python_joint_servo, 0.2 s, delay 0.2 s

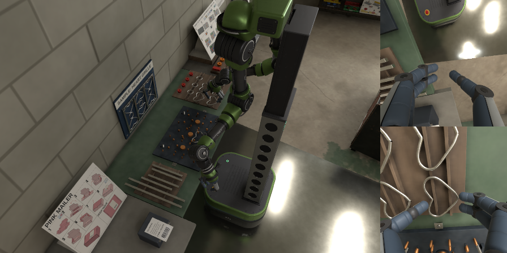R joints -11 -27 94 -15 -28 -159, 311 -190 835, 1 0 -100, -100 0 -1, 53, tips 0 -36 133, 12 35 134, -12 35 134. L joints 76 -22 106 -40 -82 -91, 71 471 919, 0 0 -100, -94 34 0, 22, tips 0 20 146, 12 -19 147, -12 -19 147. Torso joints 833. Base. Camera -177 1124 2211, 30 -57 -76, -91 -42 -4
right.servo_j([-0.188, -0.478, 1.646, -0.254, -0.484, -2.774])
right.gripper.move(0.053)
right.move_thumb(0.000, -0.036, 0.133)
right.move_index(0.012, 0.035, 0.134)
right.move_middle(-0.012, 0.035, 0.134)
left.servo_j([1.325, -0.380, 1.850, -0.700, -1.424, -1.583])
left.gripper.move(0.022)
left.move_thumb(0.000, 0.020, 0.146)
left.move_index(0.012, -0.019, 0.147)
left.move_middle(-0.012, -0.019, 0.147)
torso.move(0.833)
base.move(0.000, 0.000, 0.000)

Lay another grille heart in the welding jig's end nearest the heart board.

right.servo_j([-0.188, -0.456, 1.579, -0.277, -0.441, -2.746])
right.gripper.move(0.045)
right.move_thumb(0.000, -0.031, 0.130)
right.move_index(0.012, 0.031, 0.130)
right.move_middle(-0.012, 0.031, 0.131)
